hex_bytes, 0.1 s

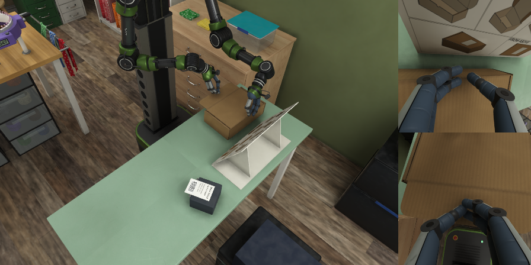R 128 1096 1224, 46 83 -32, -57 0 -82, 0, tips 0 -5 145, 12 4 146, -12 3 146. L 298 1096 1058, -9 91 -40, -70 -35 -62, 8, tips 0 13 145, 12 -12 147, -12 -12 146. Base. Camera 1204, 2 77 64, 100 -2 0

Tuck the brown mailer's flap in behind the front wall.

7ED80482281782780AFFF800800800800800800800800800800800800800800800D51800800800800800800800800800800800800
